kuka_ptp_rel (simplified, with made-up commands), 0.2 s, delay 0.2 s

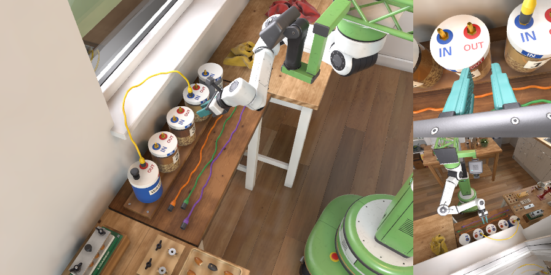R joints 28 74 -119 133 15 -91 -76, 759 229 983, 68 13 -72, 19 -98 0, 27. Torso joints 490. Base. Camera 136 978 2041, 39 -48 -78, -81 -59 -5

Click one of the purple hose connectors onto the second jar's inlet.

PTP_REL {A1 -5.94, A2 -2.03, A3 7.37, A4 -4.65, A5 13.33, A6 -2.82, A7 1.53}
